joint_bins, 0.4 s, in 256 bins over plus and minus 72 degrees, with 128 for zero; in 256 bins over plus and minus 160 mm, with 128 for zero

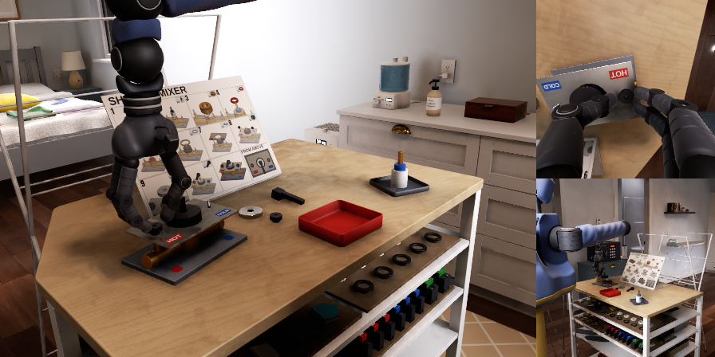R joints 94 2 -101 75 -79 7 91, 791 178 103, 1 2 -100, 30 95 2, 26, tips 0 -25 176, 15 23 178, -15 23 178. Torso joints 743. Camera 233 694 420, 50 -80 -33, -85 -52 -4

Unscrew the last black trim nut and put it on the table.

124 128 135 127 122 121 199 43 128 128 128 128 128 128 128 128 128 128
